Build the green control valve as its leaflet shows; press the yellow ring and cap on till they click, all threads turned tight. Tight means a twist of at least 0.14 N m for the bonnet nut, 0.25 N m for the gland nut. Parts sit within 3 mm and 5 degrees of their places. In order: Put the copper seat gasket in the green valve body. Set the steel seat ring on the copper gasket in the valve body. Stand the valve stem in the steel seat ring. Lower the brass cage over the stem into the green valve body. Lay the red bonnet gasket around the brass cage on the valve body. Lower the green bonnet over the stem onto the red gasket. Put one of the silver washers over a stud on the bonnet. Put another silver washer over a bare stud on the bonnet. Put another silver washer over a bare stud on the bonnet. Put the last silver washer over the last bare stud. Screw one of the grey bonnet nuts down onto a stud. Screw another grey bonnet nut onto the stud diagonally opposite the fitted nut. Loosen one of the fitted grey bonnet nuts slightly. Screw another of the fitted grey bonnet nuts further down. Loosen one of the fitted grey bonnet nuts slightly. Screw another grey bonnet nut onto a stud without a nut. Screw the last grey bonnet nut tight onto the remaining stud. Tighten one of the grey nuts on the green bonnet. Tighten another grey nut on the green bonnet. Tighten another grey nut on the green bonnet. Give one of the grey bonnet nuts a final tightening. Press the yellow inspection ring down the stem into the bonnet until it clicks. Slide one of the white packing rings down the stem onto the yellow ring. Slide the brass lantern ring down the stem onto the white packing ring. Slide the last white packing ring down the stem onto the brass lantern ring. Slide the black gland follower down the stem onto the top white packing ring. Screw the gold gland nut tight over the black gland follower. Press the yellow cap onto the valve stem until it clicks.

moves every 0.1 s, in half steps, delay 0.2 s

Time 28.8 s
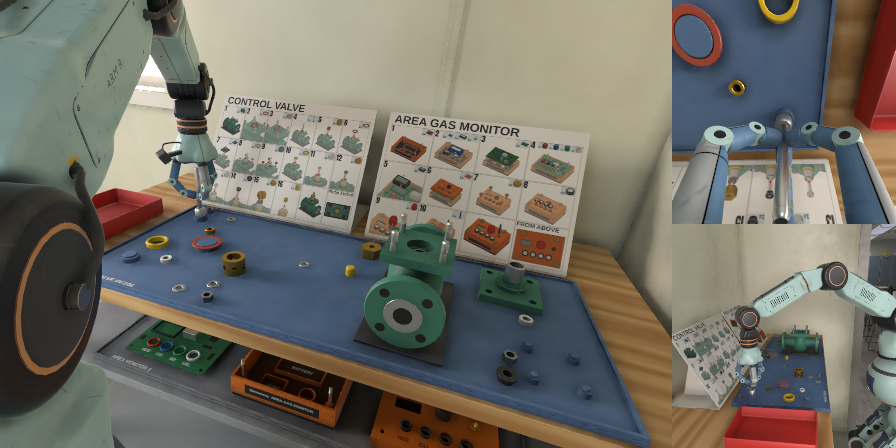C524 R427578452500600500437500578005t500489632i508505632m491505632e440485372

R544448467i492496495m507496495
R568454450t500506496i491495493m508495494
R581460442m509495493
R585466440t500507495i490494492
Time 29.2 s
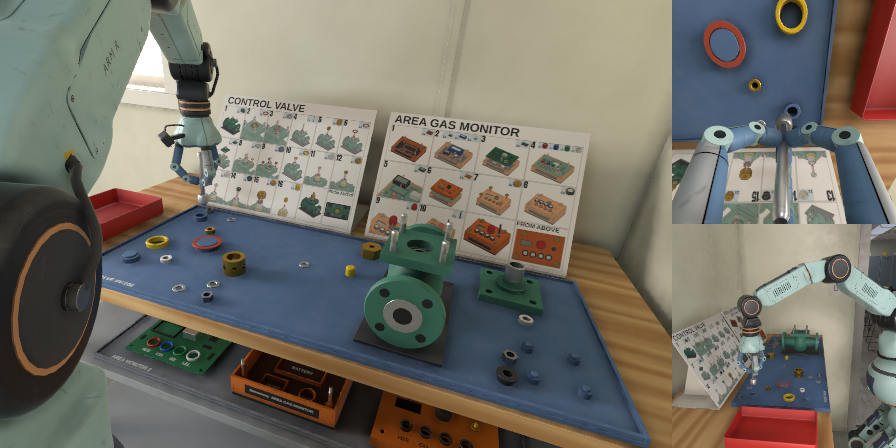C524 R432568448500600500437500578005t500489632i508505632m491505632e443477367

R584470438m510494493
R586472438
R585474440
R585476440
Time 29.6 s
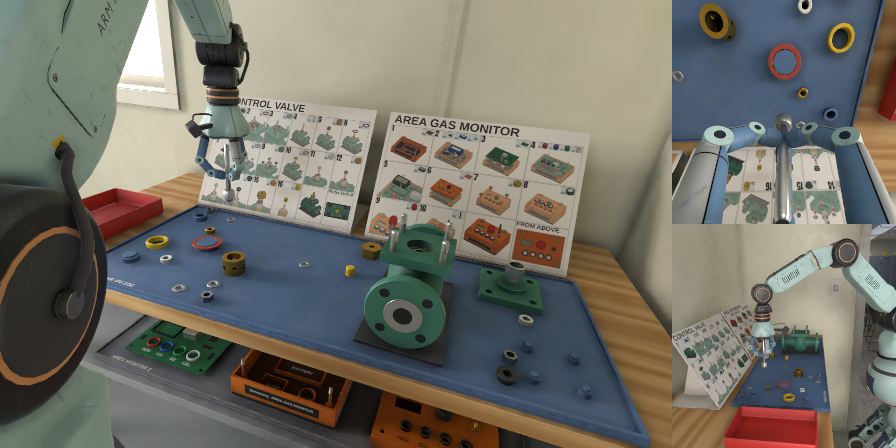C524 R451561435500600501437499578005t500489632i508505632m491505632e452463355

R585476440
R584476438
R586476438
R586476438
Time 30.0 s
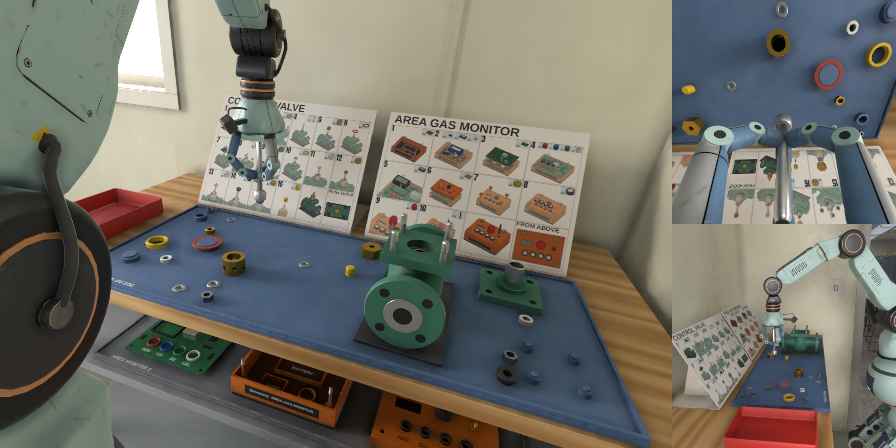C524 R469555422500600501437499578005t500489632i508505632m491505632e459455344

R586476438
R586476438498498501500
R587476439
R587476439
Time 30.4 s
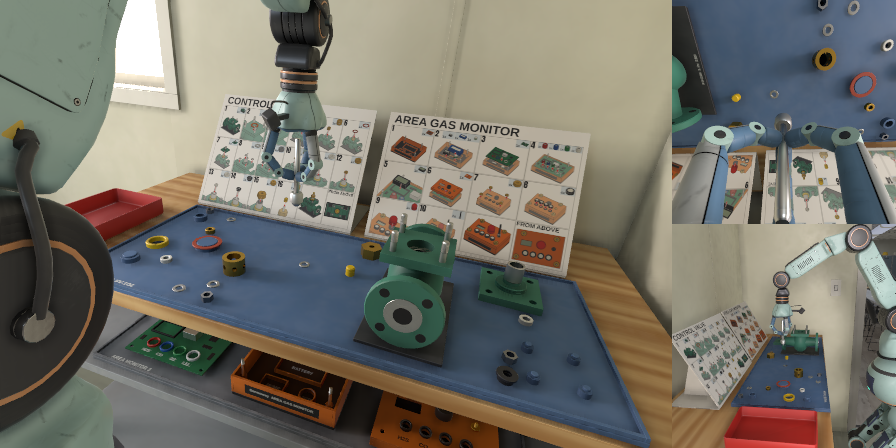C524 R488550408500600501437500578005t500489632i508505632m491505632e464449334

R587476439499500498500
R587476439
R584476438
R585478440
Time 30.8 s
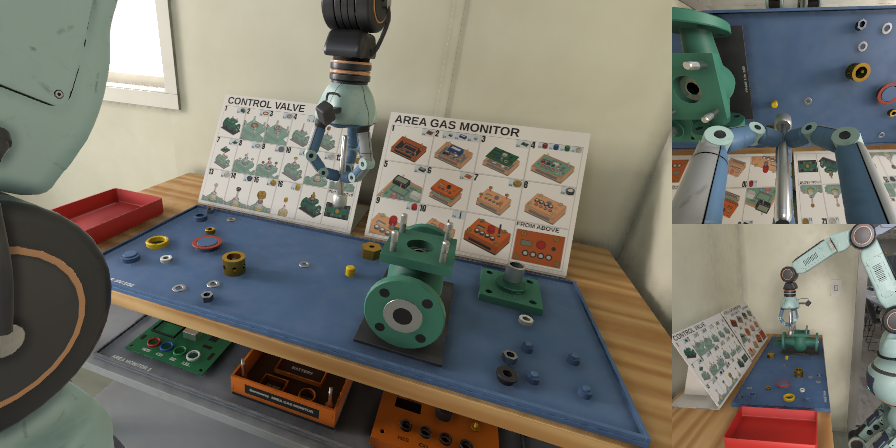C524 R508545394499600501436499577005t500489632i508505632m491505632e468446326

R585486440
R580496443
R560514458
R537530475
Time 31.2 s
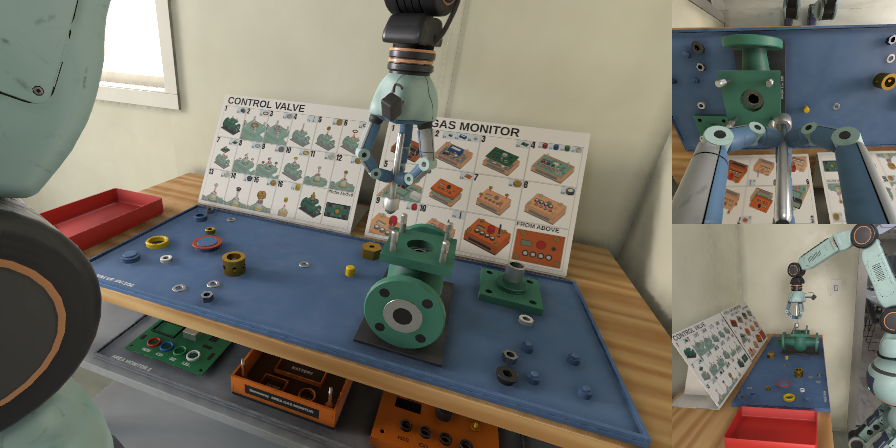C524 R526541380500600500436499577005t500489632i508505632m491505632e472445322

R516524491
R504508498
hold
hold
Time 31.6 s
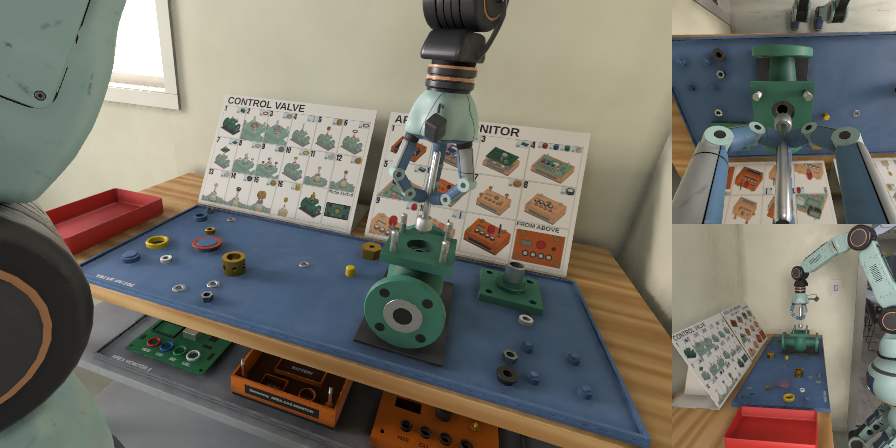C524 R536545374500600500436500577005t500489632i508505632m491505632e476447322

hold
R500518500
R500536500
R500538500
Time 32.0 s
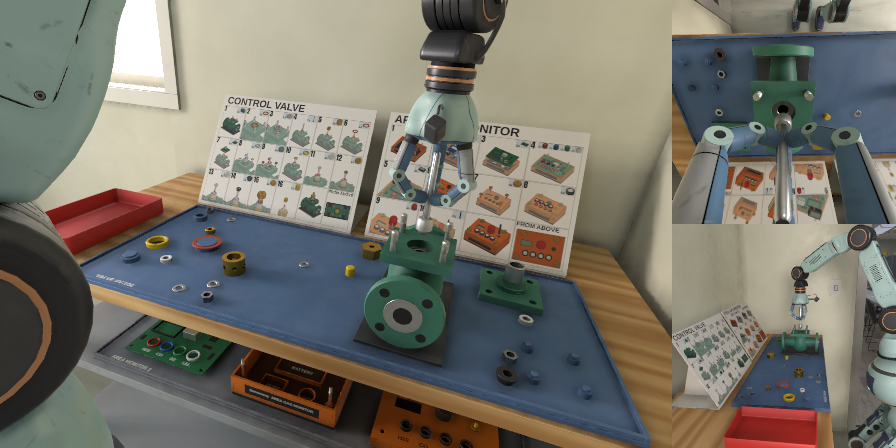C524 R536545374500600500436500577005t500489632i508505632m491505632e476447322

R500530500
R499522498
R499518498
hold
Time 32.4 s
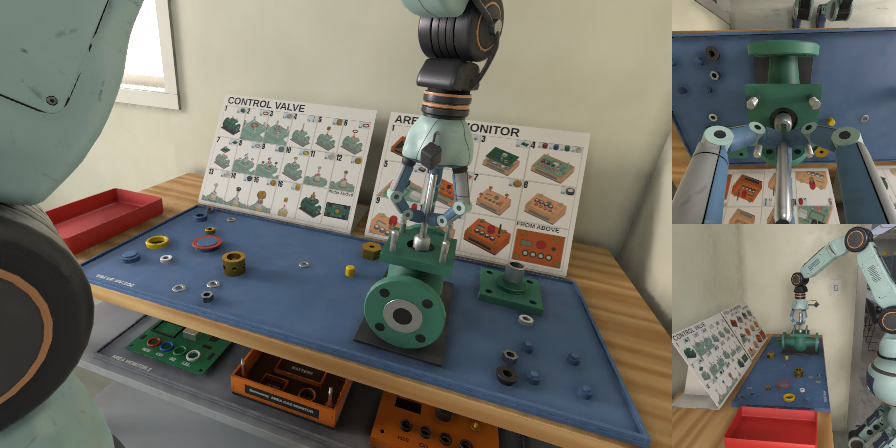C524 R536553374500600500436500577005t500489632i508505632m491505632e478448324

hold
R500500500
hold
Rt500505497i493495495m508496495
Rt500502499i497498498m503499498
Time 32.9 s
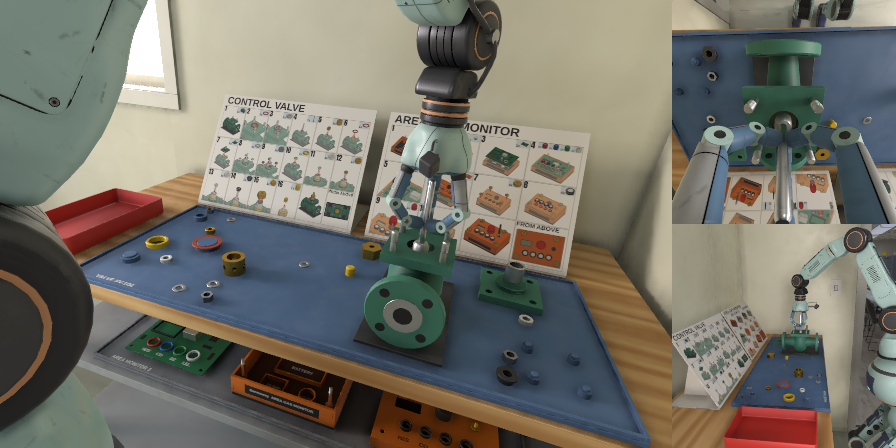C524 R536555374500600500436500577005t500489632i508505632m491505632e479449325

Rt500499500i501500500m499500500
Rt500497500i503502500m497501500
Rt500495500i504503500m496502500
Rt500492500i508504500m493504500
Rt500495500i506503500m495504500
Rt500498500m497502500
hold
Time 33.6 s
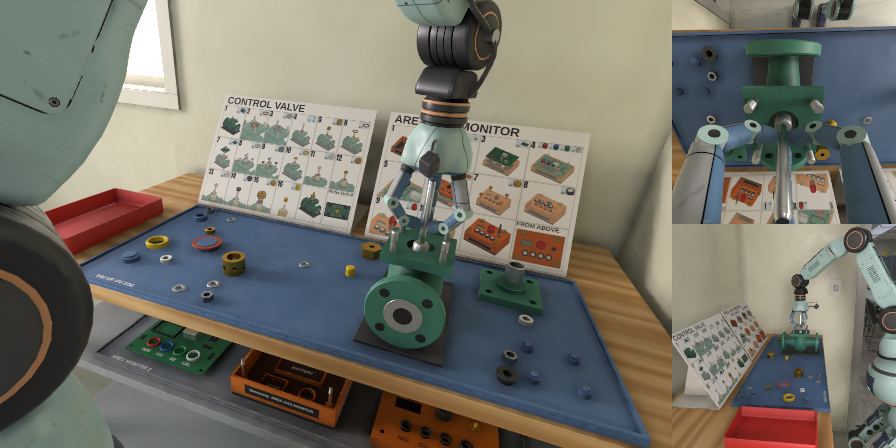C524 R536555374500600500436500577016t500483632i513508632m487507632e479449325

hold
R500492500
R500480500
R500472500
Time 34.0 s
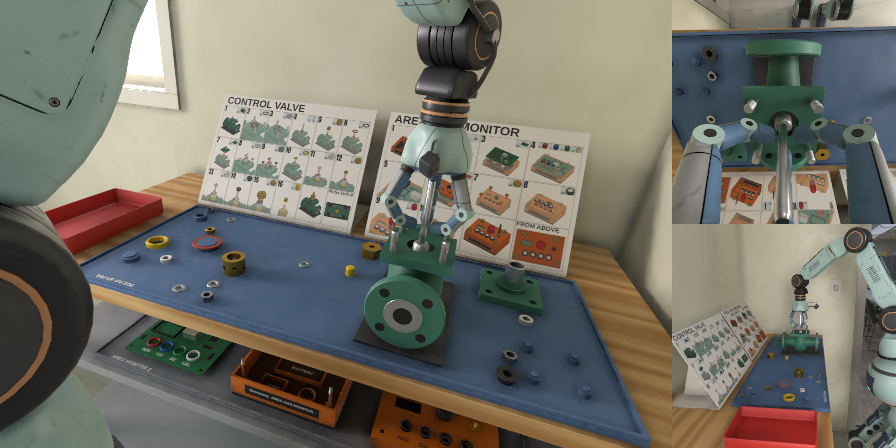C524 R536555374500600500436500577022t500481632i517510633m484509632e479449325

R500472500
R500482500
hold
hold
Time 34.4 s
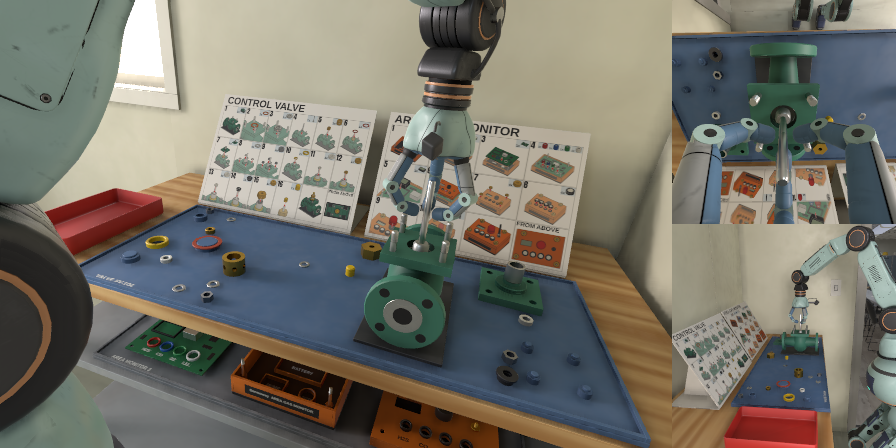C524 R536550374500600500436500577022t500481632i517510633m484509632e477448323

hold
Rt500498503i502501503m498502503
Rt500485511i513508511m486508511
Rt500463516i533519516m467519516
Rt500448511i546527511m454527511
Rt500459503i540523502m460523502
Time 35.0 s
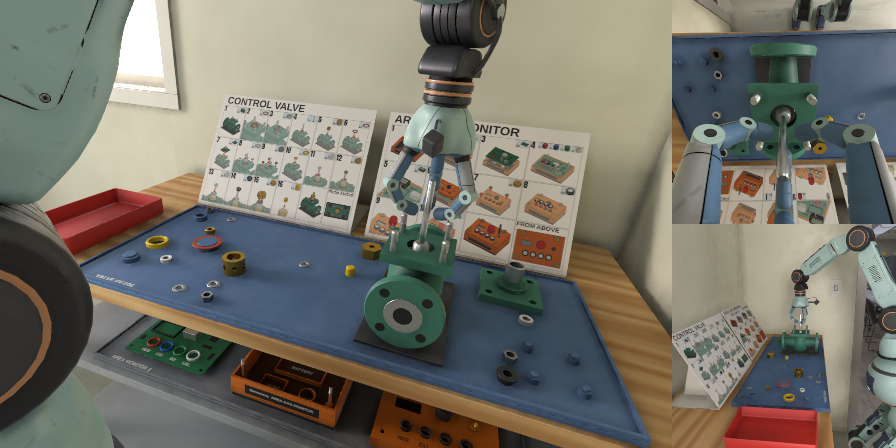C524 R536549374500600500436500577031t500476637i521512637m480512637e477447323

Rt500474497m476514497
Rt500489498
hold
hold
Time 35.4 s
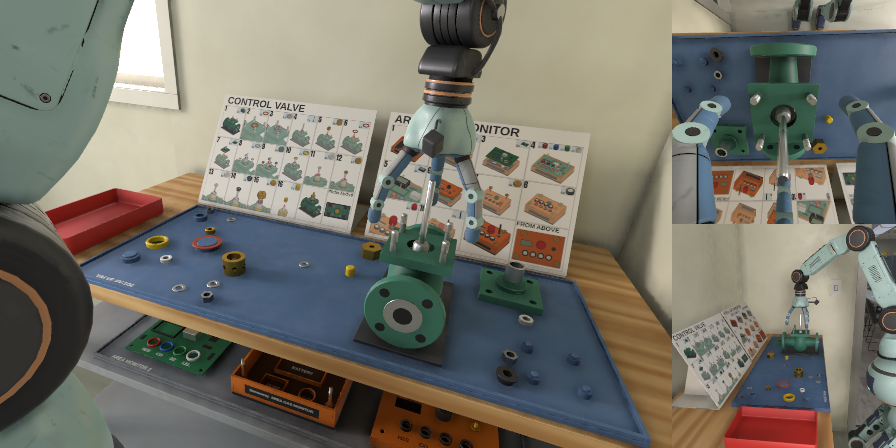C524 R536549374500600500436500577140t500423648i568539648m432539647e477447323

hold
R500486500
R500470500
R500452500
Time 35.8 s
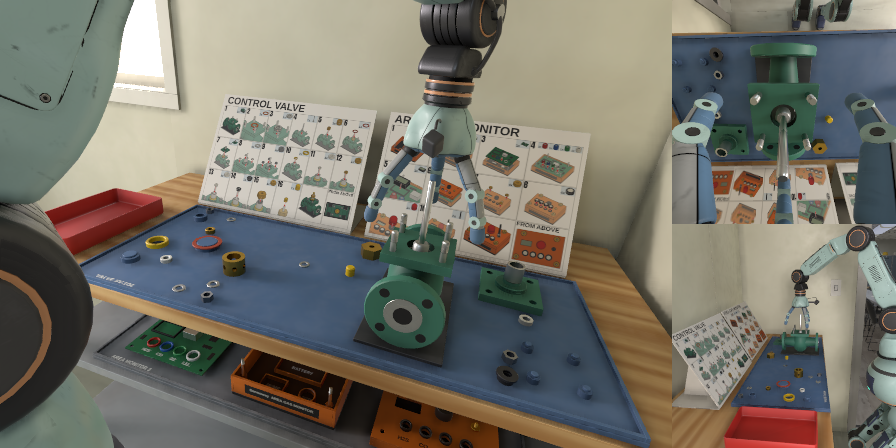C524 R536549374500600500436500577142t500418647i570541647m429541646e477447323

R498440501t500505500i495497500m505497500
R493426503t500512500i489494500m511494500
R479426507t500511500i490494500m510494500
R450464516t500509500i490494500m509494500
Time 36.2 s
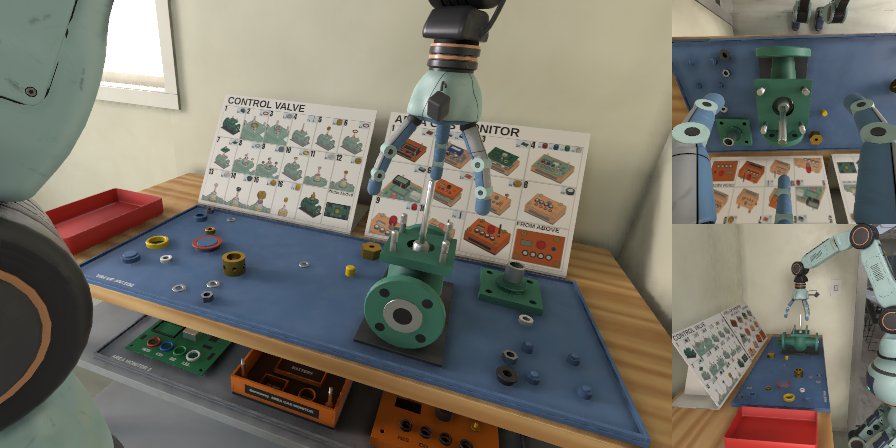C524 R535537374500600500436500577140t500422647i567539647m433539647e474446321

R424508525t500506500i490494500m510494500
R414534528t500505500i490494500m510494500
R416542527t500506500i490494500m510495500
R417546526t500507500i490494500m510494500
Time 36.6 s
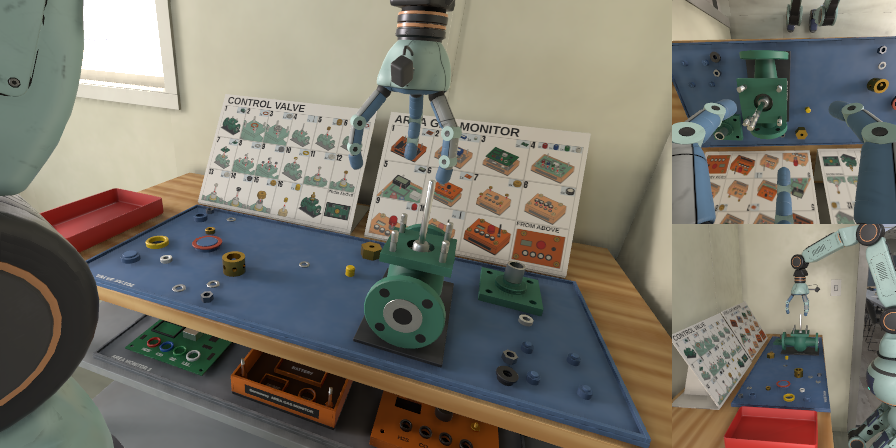C524 R523532378501600500436501577111t500434647i553531647m446531647e468443317

R417546526t500508500i490494500m510494500
R417544526t500508500i490494500m510494500
R416546527t500509500i490494500m510494500
R417546526t500509500i490495500m510494500
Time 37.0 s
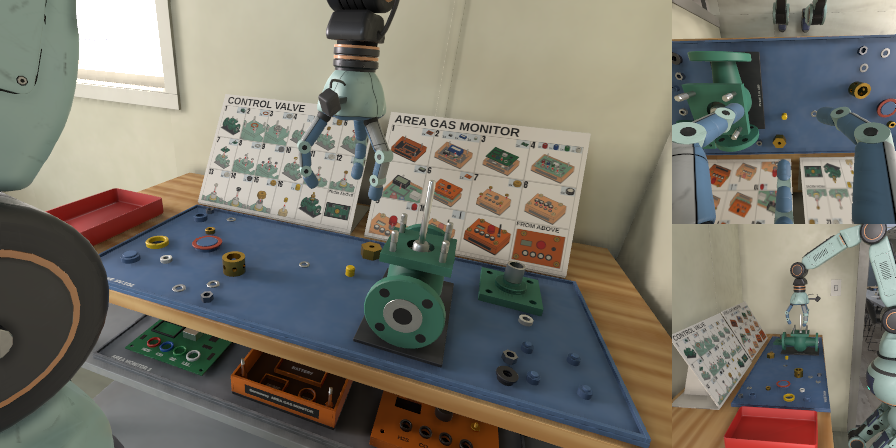C524 R504542384501600500436501577086t500443647i542524647m458524647e463442317

R419546525501502502500t500508500i495498500m505497500
R419546525t500511500i496498500m504498500
R419550525t500512500
R421552524t500502499i495497499m506497499
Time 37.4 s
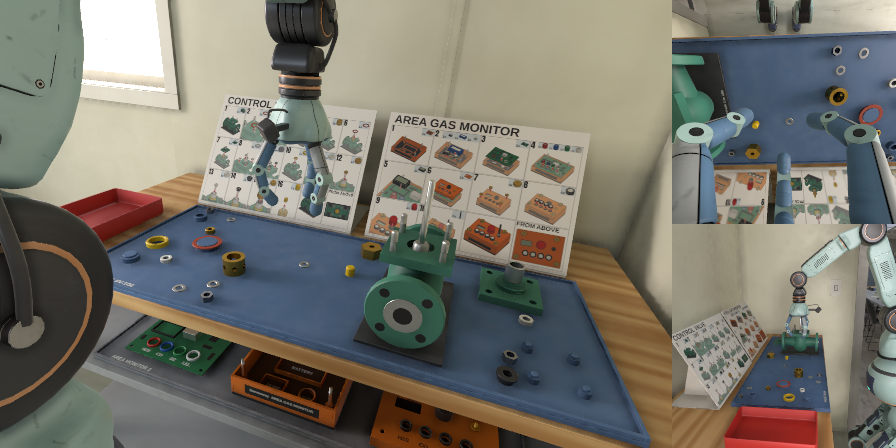C524 R486553390501600500437501578065t500454647i532519647m467519647e461443320

R421554524t500505498i490494497m510494497
R427554524t500503500i501500500m500500499
R439554521t500504500m497502501
R458548514i505503501
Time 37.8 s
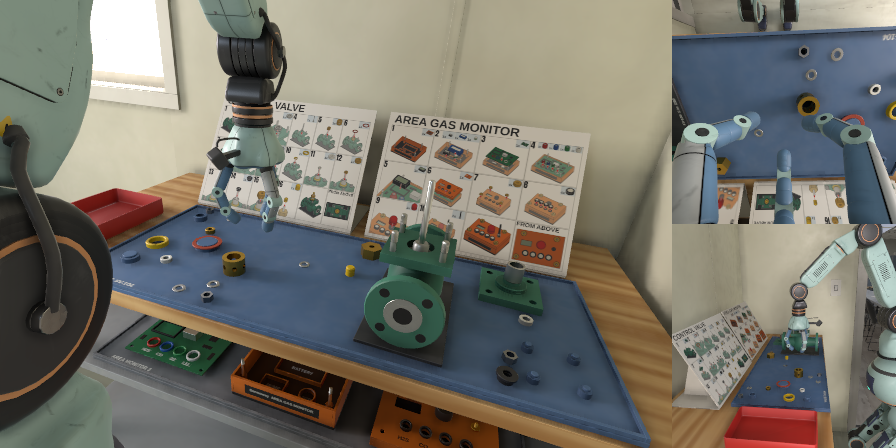C524 R468564395500600500437500578048t500462646i525515645m475515645e459446328

R475538507
R488520503
R496508500
hold
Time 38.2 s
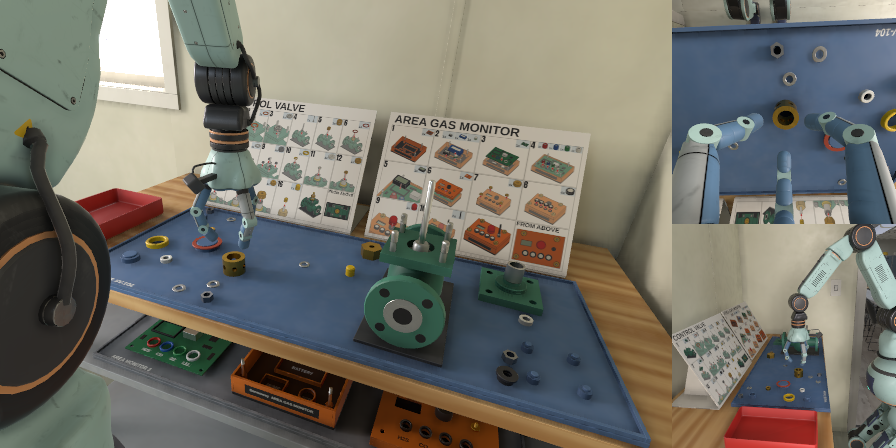C524 R460574398500600500437500578053t500465646i530517646m470517647e457449336

hold
R501516502
R501532502
R500538500
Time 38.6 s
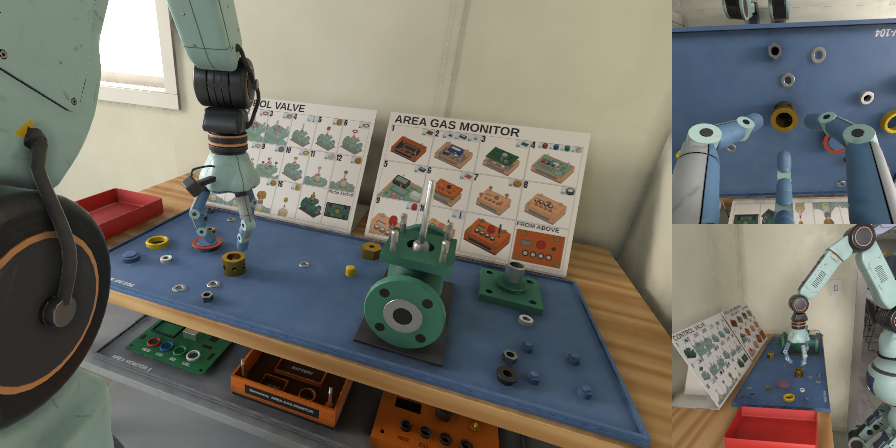C524 R460574398500600500437500578054t500465646i530518646m470517647e457450337

R500536500
R499530498
R500520500
R500510500
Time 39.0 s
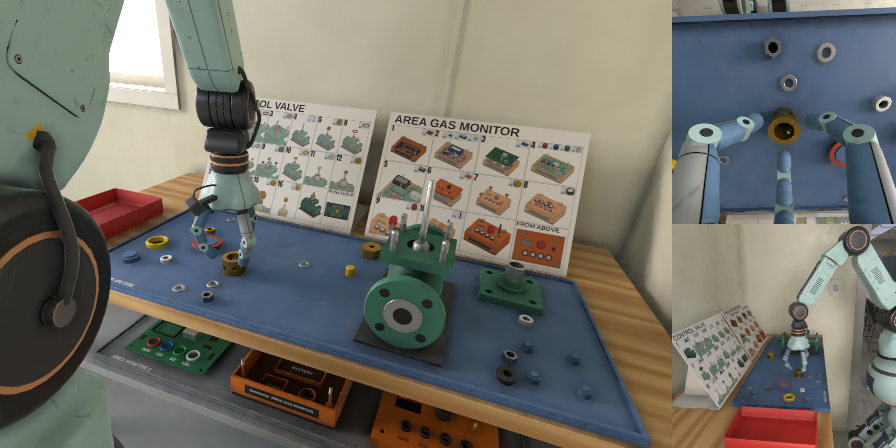C524 R460583398500600500437500578054t500465646i530518646m470517647e457453342

hold
hold
Rt500504500i496498500m505497500
hold
Rt500504500i496498500m505497500
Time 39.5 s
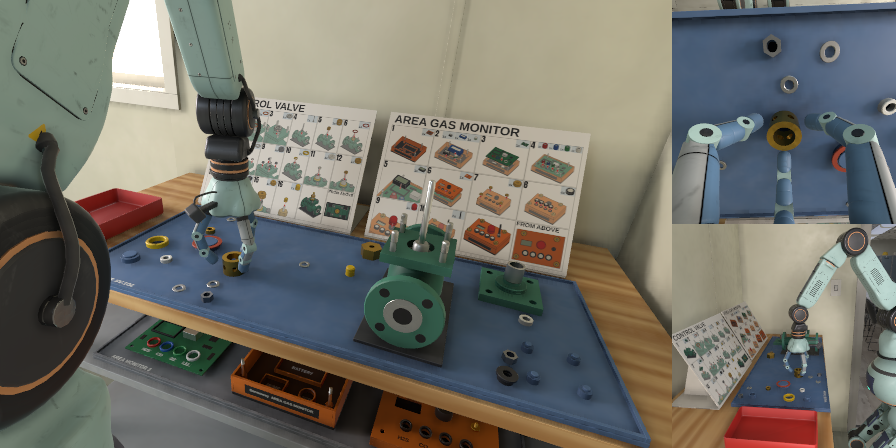C524 R460585398500600500437500578054t500465646i530518646m470517647e457454344

Rt500504500i496498500m505497500
Rt500504500i496498500m505497500
Rt500504500i496498500m505497500
Rt500504500i496497500m501500499
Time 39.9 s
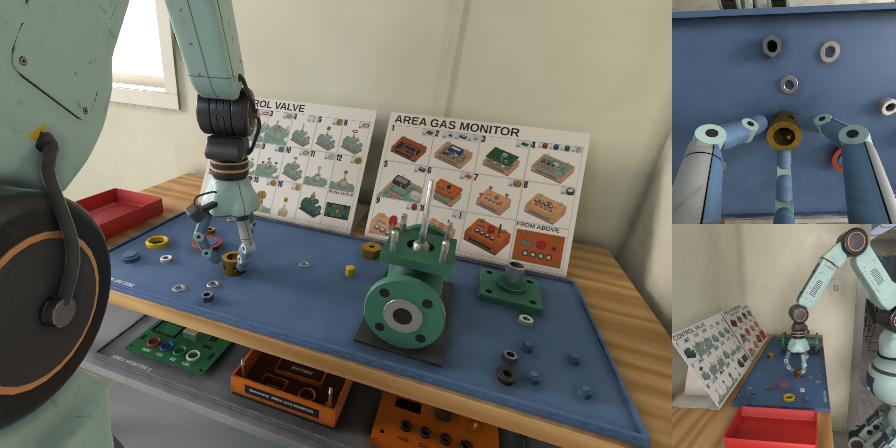C524 R460584398500600500437500578042t500470646i526515646m476514647e457454344

Rt500504500i499499500m500500499
Rt500502499i496498499m506496498
Rt500507497i490494496m513492495
Rt500511495i485491493m518490492
Rm516491493
hold
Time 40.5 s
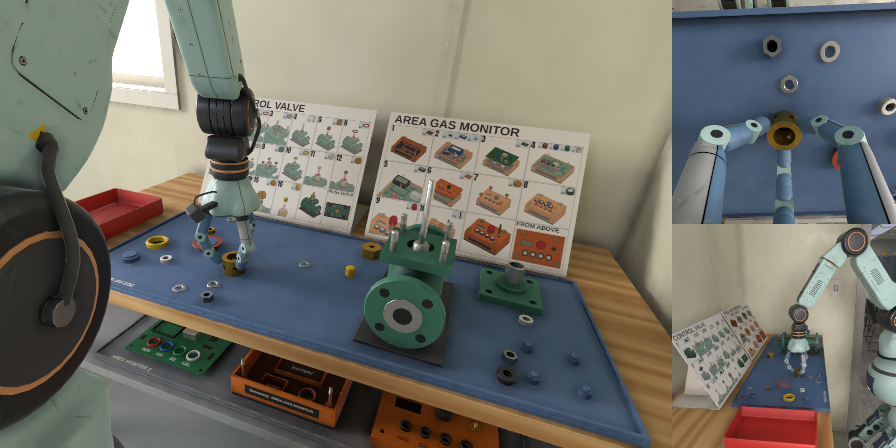C524 R460584398500600500437500578035t500474646i522513647m479512647e457454344

Rt500510496
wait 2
R500490500
R502476499
R507460497
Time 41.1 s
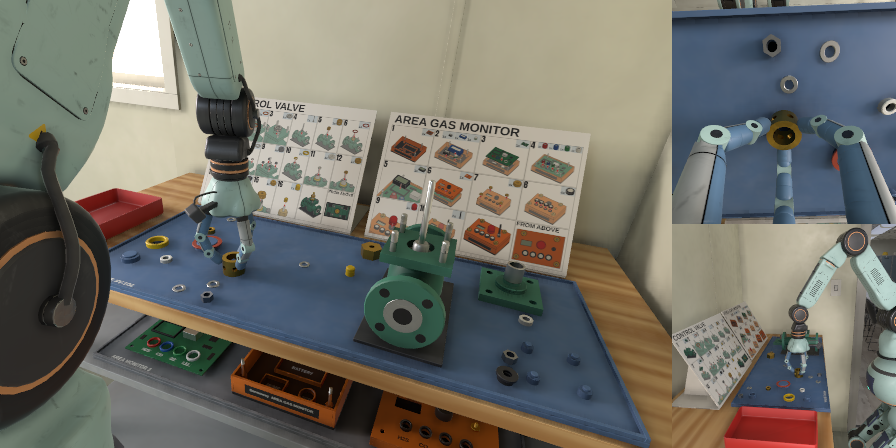C524 R460585398500600500437500578034t500475646i522513646m479512646e457454344

R517450494
R541442488t500512495i483492492m517490492
R564436482t500513495i481491491m518489491
R575436477t500515494i479490490m520488490
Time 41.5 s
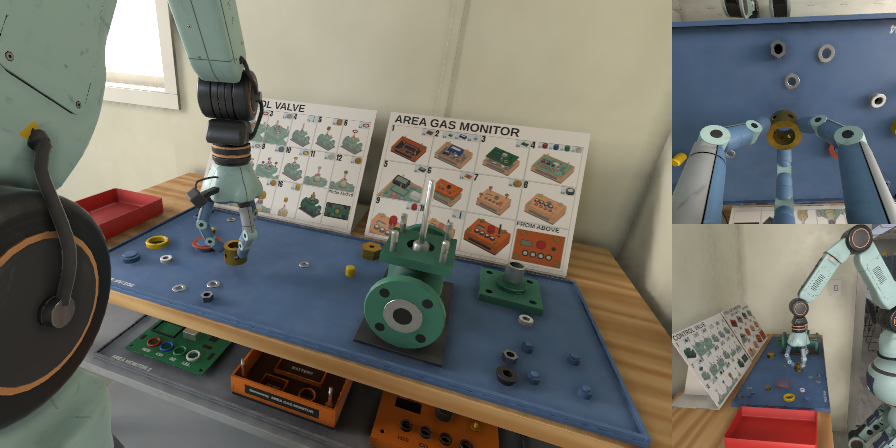C524 R461578397500600500437499578034t500475646i522512646m480512646e457451338

R579436476m520488489
R579438476
R581438475
R581440475499500498500
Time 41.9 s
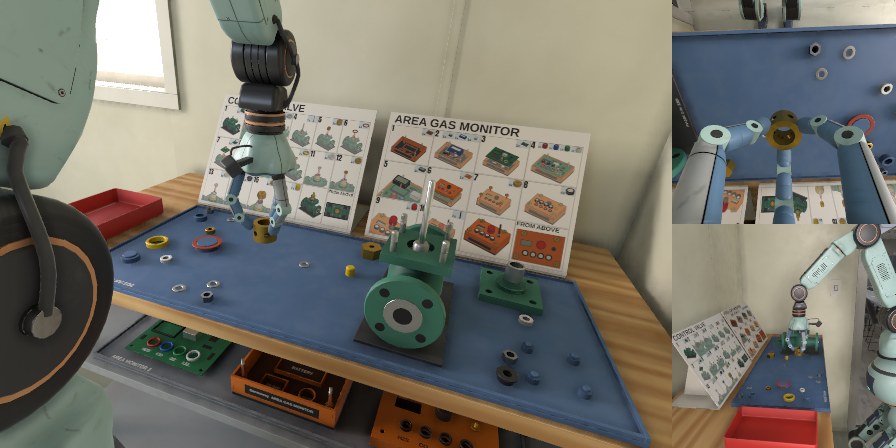C524 R475565393499600501437499578033t500475646i522513646m480512646e461445327

R581440475
R582440477
R583440476
R581440475499498498500
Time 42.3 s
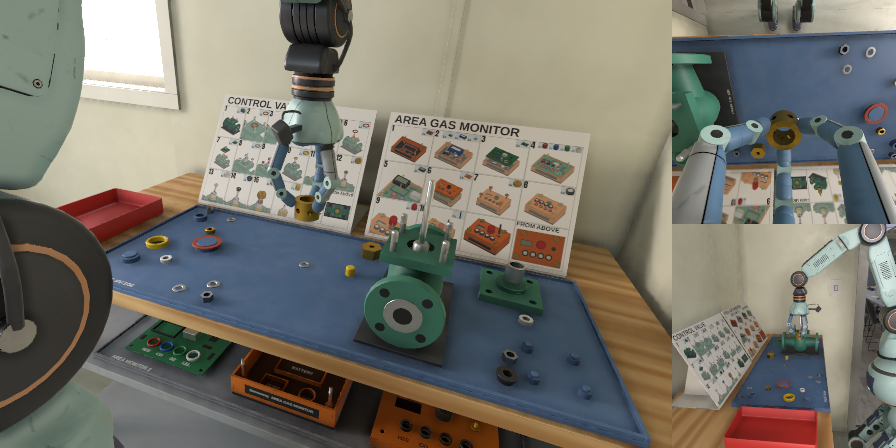C524 R495549387500600501437499578033t500475646i522513646m479512646e462443319

R581440475
R581440475
R582442477
R582448477
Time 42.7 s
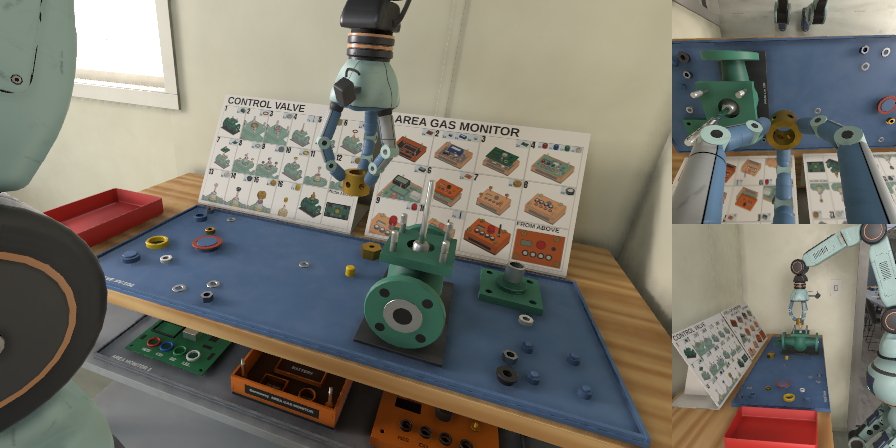C524 R513536381500600501436499577033t500475646i522513646m479512646e464442316

R579458476
R562486481
R541512488
R519514494
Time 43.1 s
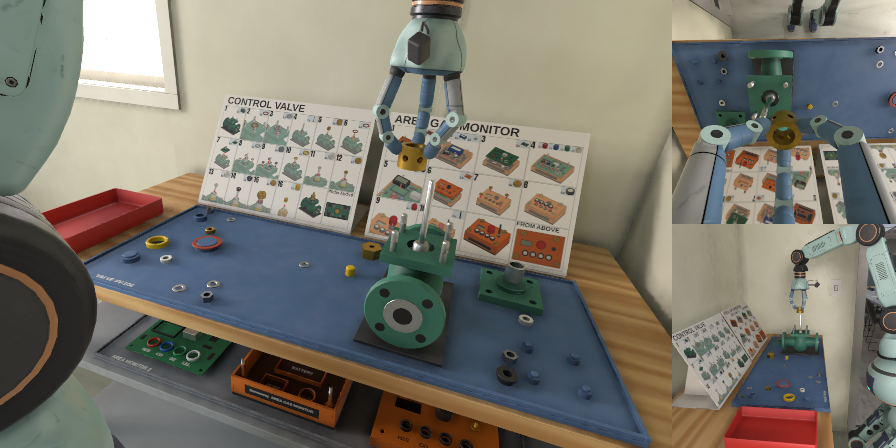C524 R528525376500600500436500577033t500475646i522513646m479512646e469443317

R505504498500500500500
hold
hold
hold
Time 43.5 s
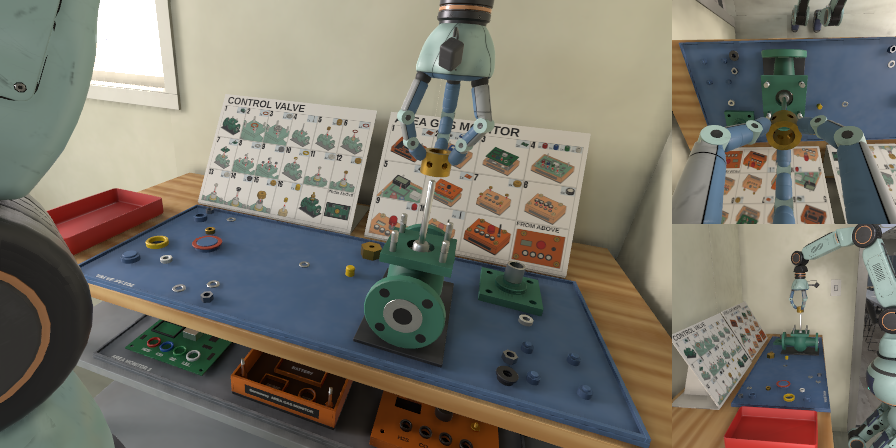C524 R536526374500600500436500577033t500475646i522513646m479512646e472444318

R500520500
R500542500
R498562501
R498574501
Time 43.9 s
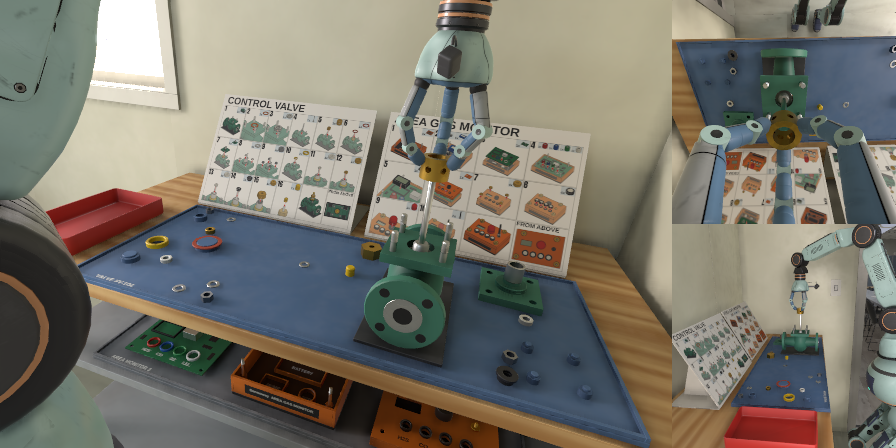C524 R536529374500600500436500577033t500475646i522513646m479512646e473445319

R499572498
R499564498
R499550498
R500534500
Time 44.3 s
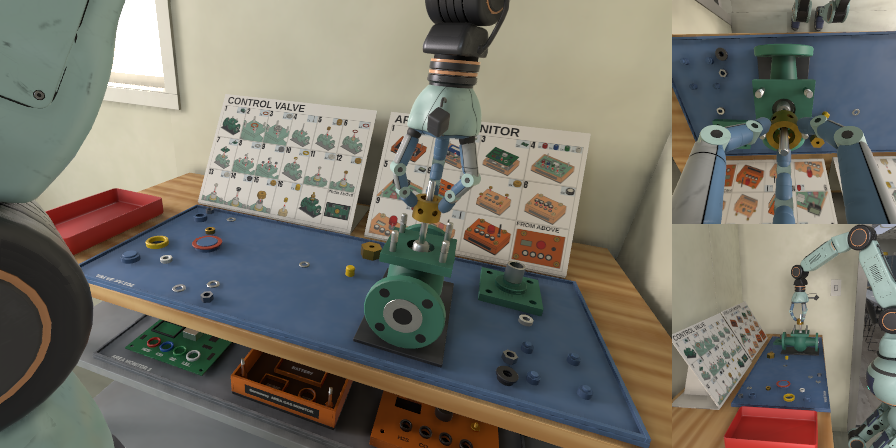C524 R536545374500600500436500577033t500475646i522513646m479512646e476447322

R500516500
hold
hold
hold
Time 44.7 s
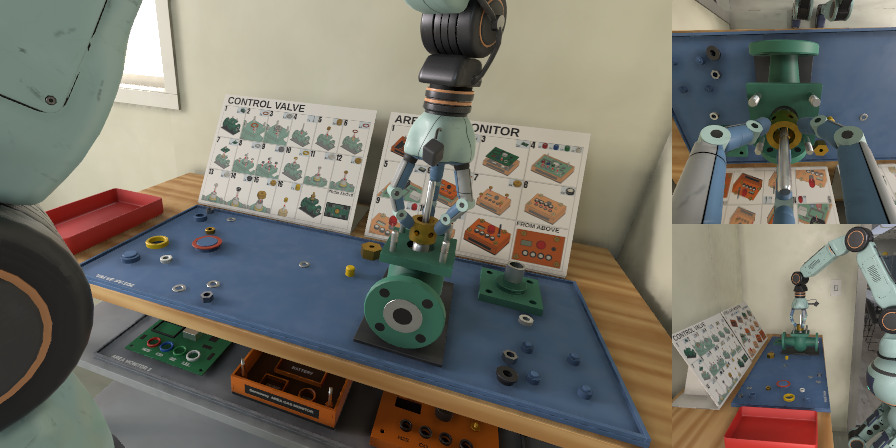C524 R536551374500600500436500577033t500475646i522513646m479512646e478448324

hold
R500514500
R500526500
R500528500
R500520500
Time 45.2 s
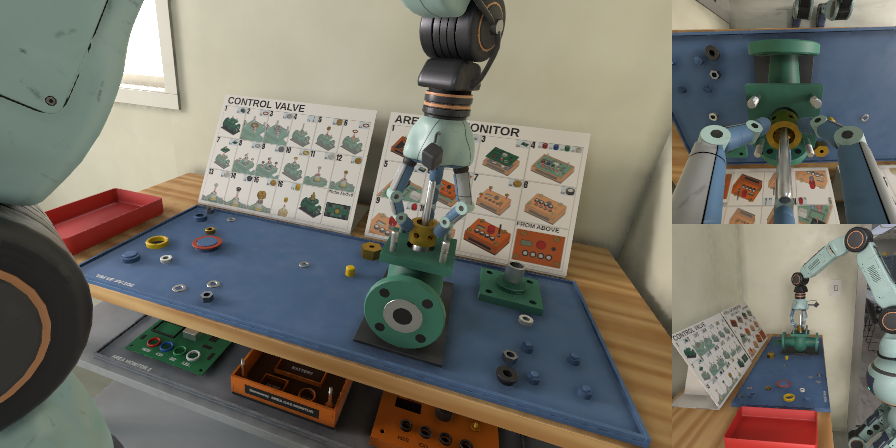C524 R536553374500600500436500577033t500475646i522513646m479512646e478448324

hold
R498502501
hold
hold
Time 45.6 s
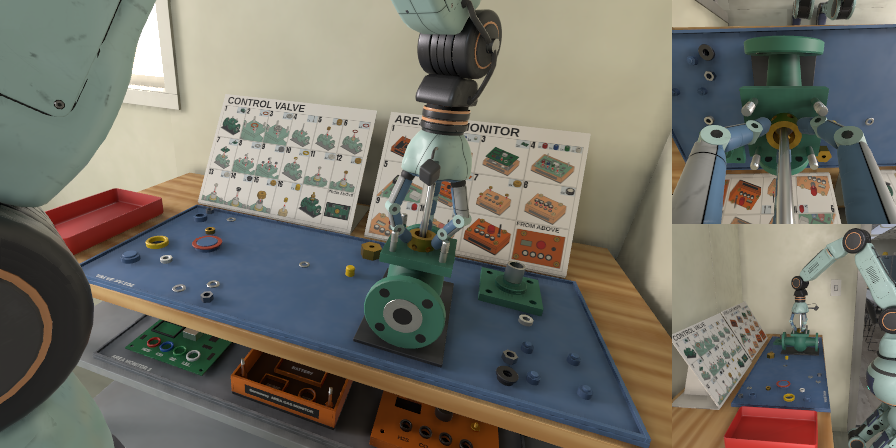C524 R536557374500600500436500577033t500475646i522513646m479512646e480450326

Rt500512495i484492492m515492493
Rt500504499i494497498m505497498
Rt500499500i501500500m499500500
Rt500497500i503502500m498501500
Rt500496500i503502500m497502500
hold
Rt500499500m496502500
Ri501501500
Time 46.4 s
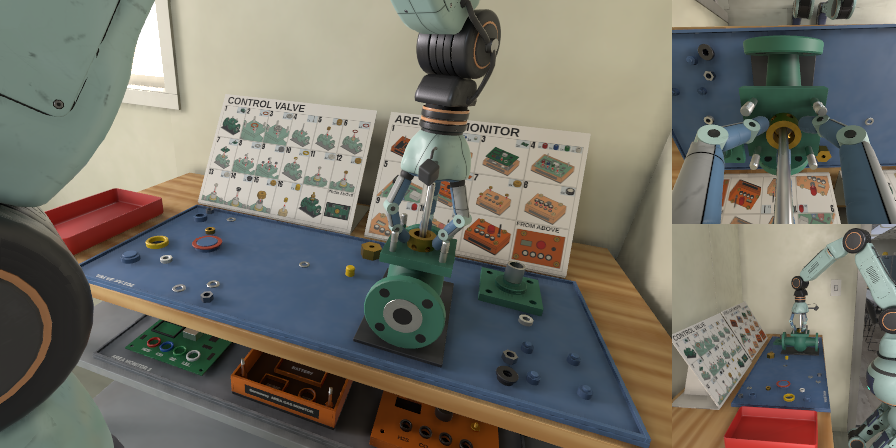C524 R536557374500600500436500577039t500471646i524514646m477513647e480449326

Rt500499500i501501500
Rm499501500
Ri501500500
hold
hold
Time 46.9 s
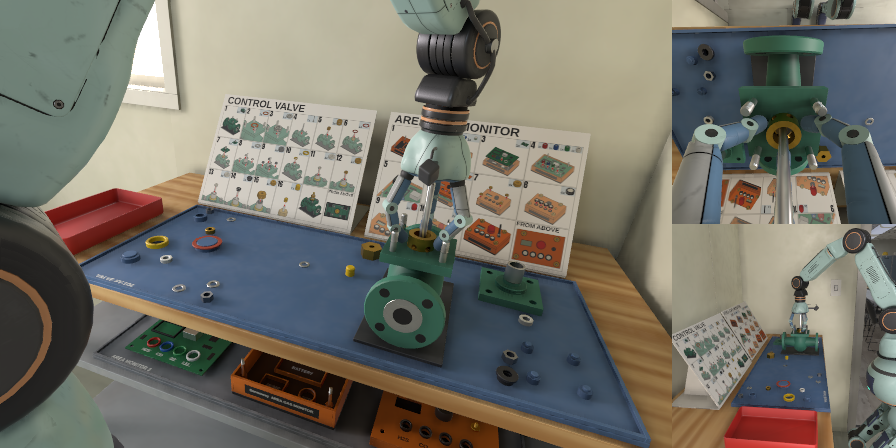C524 R536557374500600500436500577046t500469646i526515646m473515647e480449326

R500486500
R500468500
R502446499
R502430499t500494500i506503500m495503500
R500414500t500489500i510506500m491506500
